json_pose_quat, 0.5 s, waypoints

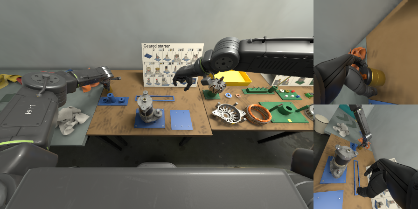R 451 -106 278, 0 1 -100, 58 82 0, 22, tips 13 15 104, 13 63 105, 6 36 62, -8 33 55, -18 32 50. L 663 364 53, -13 23 -97, -88 -48 0, 60, tips 13 -3 104, 20 -76 106, 5 -75 105, -8 -34 56, -18 -33 50. Base. Head 0 56. Camera 125 0 621, 56 0 -83, 0 -100 0
{"right": {"position": [0.451, -0.106, 0.278], "rotation": [0.001, -0.303, -0.953, -0.002], "gripper": 0.022, "thumb": [0.013, 0.015, 0.104], "index": [0.013, 0.063, 0.105], "middle": [0.006, 0.036, 0.062], "ring": [-0.008, 0.033, 0.055], "little": [-0.018, 0.032, 0.050]}, "left": {"position": [0.663, 0.364, 0.053], "rotation": [0.066, -0.852, 0.506, 0.113], "gripper": 0.060, "thumb": [0.013, -0.003, 0.104], "index": [0.020, -0.076, 0.106], "middle": [0.005, -0.075, 0.105], "ring": [-0.008, -0.034, 0.056], "little": [-0.018, -0.033, 0.050]}, "base": [0.000, 0.000, 0.000], "head": [0.000, 0.978]}

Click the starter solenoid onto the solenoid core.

{"right": {"thumb": [0.013, 0.016, 0.104], "little": [-0.017, 0.032, 0.049]}, "left": {"position": [0.664, 0.364, 0.052], "rotation": [0.066, -0.850, 0.510, 0.113], "gripper": 0.027, "thumb": [0.013, -0.019, 0.105], "index": [0.020, -0.060, 0.106], "middle": [0.005, -0.058, 0.105], "ring": [-0.009, -0.034, 0.055]}, "head": [0.001, 0.976]}
